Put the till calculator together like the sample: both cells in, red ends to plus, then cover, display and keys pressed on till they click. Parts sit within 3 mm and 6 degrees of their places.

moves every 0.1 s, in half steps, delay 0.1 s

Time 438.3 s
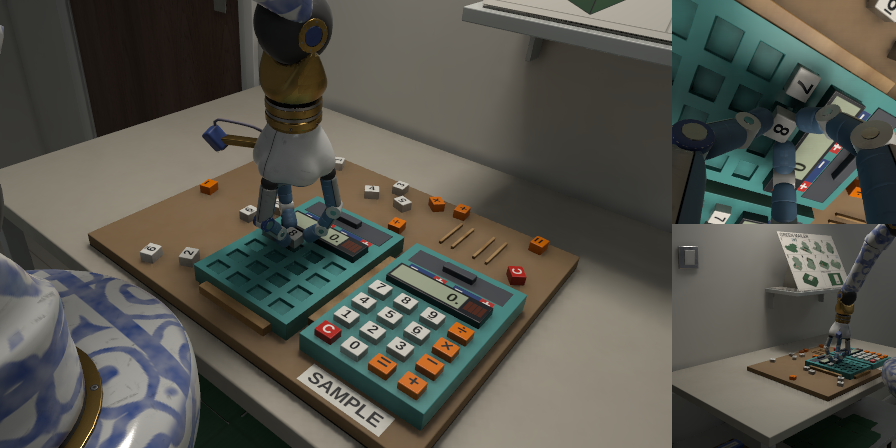C532 R490596398500599511564491576020t500482647i516509647m484509647e458468357

R500506500
R500506500502502500500
R500506500
R500504498498500500500
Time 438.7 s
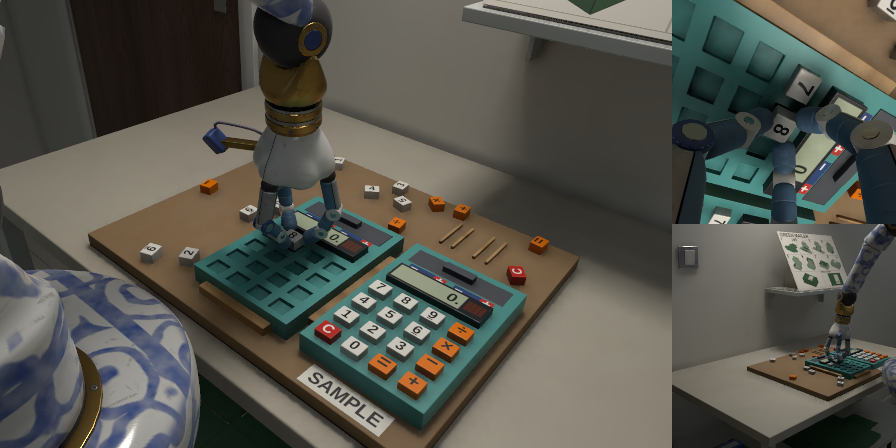C532 R490597398500599511565491575020t500482647i516509647m484509647e458468357

R502502498494500501500
R500500502488500499500
R500502504484500500500
R500502504488500499500
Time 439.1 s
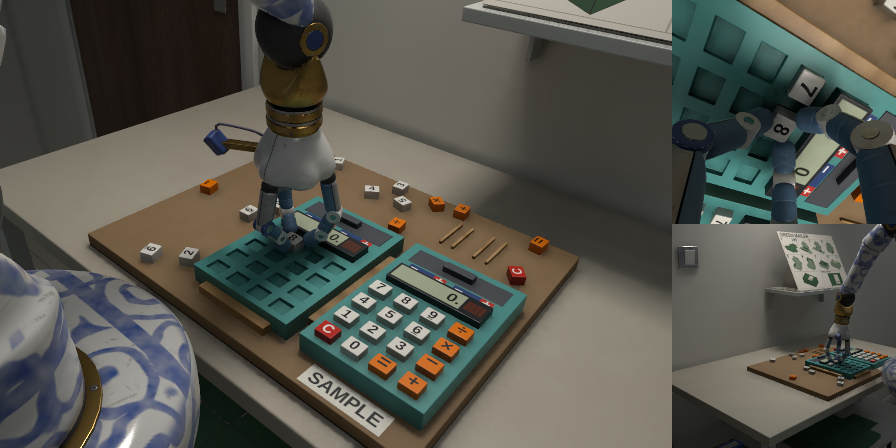C532 R490598398500600507565495576020t500482647i516509647m484509647e457469360

hold
R500500498
hold
Rt500505498i494496497m506497497
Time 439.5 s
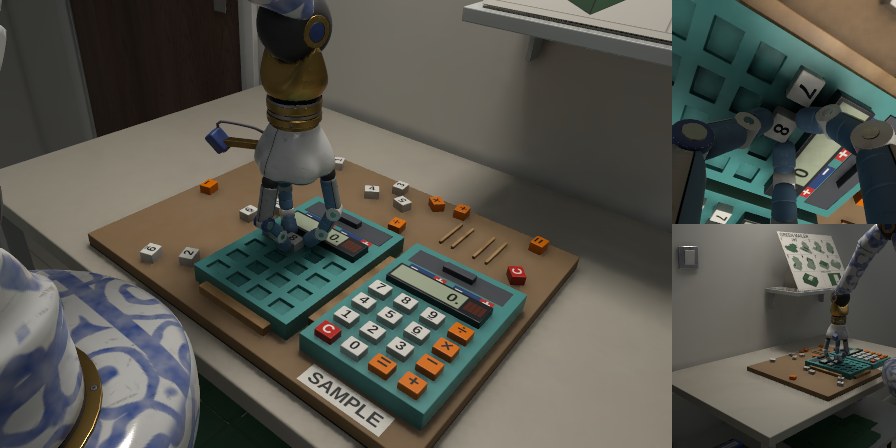C532 R490598398501600502565498576020t500482647i516509647m484509647e455471362

Rt500502499i498499499m502499499
R500502500t500499500i501500500m499500500
Rt500499500i501501500m499500500
Rt500498500i502501500m498501500
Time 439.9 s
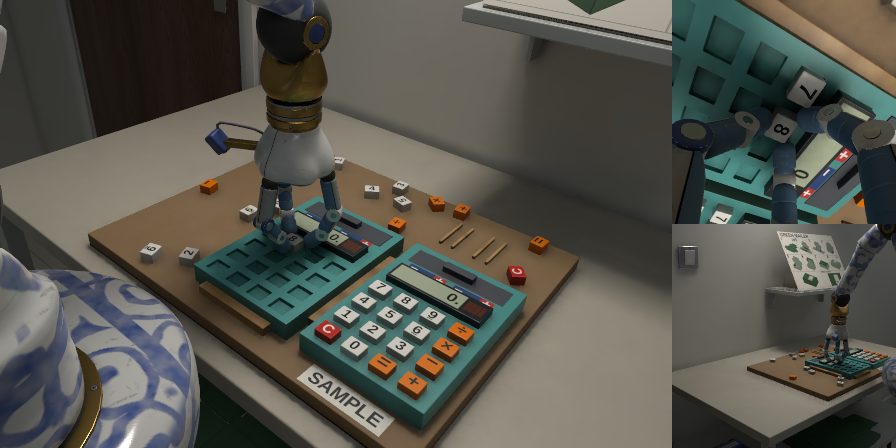C532 R490599398501600502565498576023t500481647i517510647m483510647e455471362

R500498500t500498500i502501500m498501500
R500494500t500497500i503501500m498501500
R500484500
R502476496
R506482479498500502500
